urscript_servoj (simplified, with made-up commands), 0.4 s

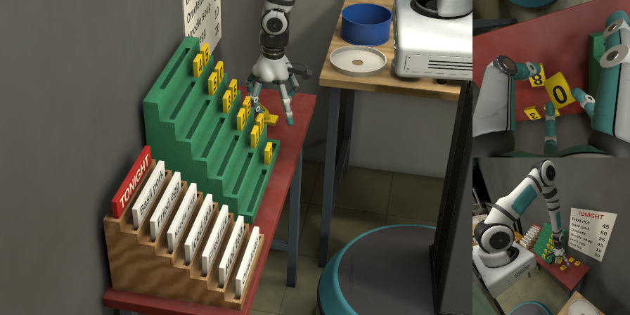R joints 3 45 123 -6 9 -14, 466 -28 86, 4 -2 -100, 96 28 3, 66, tips 0 -38 145, 102 -33 138, 26 33 146, -26 33 146, -102 -33 138. Torso joints 779. Base. Camera 287 1773 1191, 12 -81 -58, -99 -14 -1
servoj([0.0608, 0.7908, 2.1552, -0.1001, 0.1521, -0.2498])
rq_move(149)
set_thumb([0.000, -0.038, 0.145])
set_index([0.102, -0.033, 0.138])
set_middle([0.026, 0.033, 0.146])
set_ring([-0.026, 0.033, 0.146])
set_little([-0.102, -0.033, 0.138])
set_torso([0.779])
set_base([0.000, 0.000, 0.0000])

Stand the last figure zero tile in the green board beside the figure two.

servoj([-0.0698, 0.7458, 2.4405, -0.0305, -0.3106, -0.0183])
rq_move(153)
set_thumb([0.000, -0.039, 0.145])
set_index([0.098, -0.032, 0.141])
set_middle([0.024, 0.032, 0.146])
set_ring([-0.024, 0.032, 0.145])
set_little([-0.101, -0.033, 0.139])
